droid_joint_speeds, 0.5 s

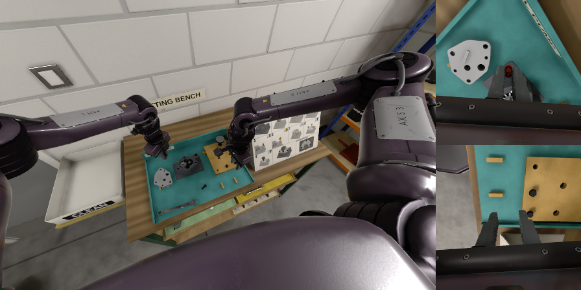R joints 105 45 -122 116 -66 0 55, 412 -190 928, 0 0 -100, 98 22 0, 30. L joints 95 17 -118 72 -66 12 18, 564 113 906, 1 0 -100, 79 -62 1, 11. Torso joints 783. Base. Camera 128 -21 1486, 58 -18 -79, -29 -96 0

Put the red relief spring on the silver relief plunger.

[0.01, 0.00, 0.00, 0.01, 0.00, 0.00, 0.01, 0.73, -0.16, -0.63, 0.18, -0.51, -0.18, -0.01, 1.36, 0.92, -0.002, 0.000, 0.000, 0.000]
